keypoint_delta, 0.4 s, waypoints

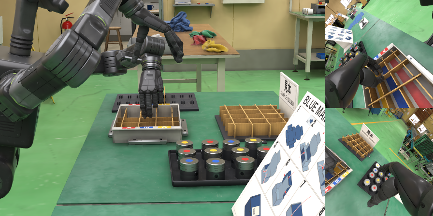R -20 212 1321, 0 100 0, 98 0 18, 96, tips 15 -12 123, 21 106 124, 4 106 125, -13 107 122, -28 104 102. L -56 422 1531, 2 100 3, 6 -3 100, 8, tips 16 -35 125, 21 -58 125, 3 -57 124, -10 -40 65, -21 -39 60. Base. Camera 486, 0 26 97, 100 2 0

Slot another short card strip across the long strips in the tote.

R500500501500500499500500499 L511463566489501502505500494t499502499i502498500m502497501r500500501l500500499 B500500500
